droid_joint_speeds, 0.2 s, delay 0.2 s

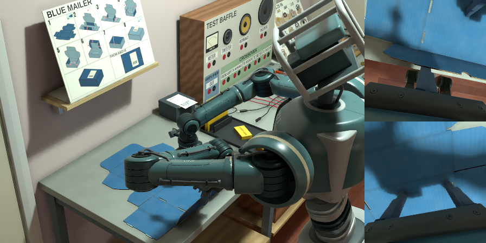R joints 83 14 -108 75 88 -70 63, 497 -44 815, 0 0 -100, 0 -100 0, 90. L joints 84 31 -109 130 59 -81 104, 332 88 864, 23 2 -97, 0 -100 -2, 0. Torso joints 397. Base. Camera -376 1104 1858, 53 -68 -50, -79 -61 -1

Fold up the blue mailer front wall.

[0.00, 0.00, 0.00, 0.01, 0.00, 0.00, 0.00, 0.18, -0.04, -0.11, 0.10, -0.61, 0.49, 0.00, -0.60, 1.00, 0.000, 0.000, 0.000, 0.00]
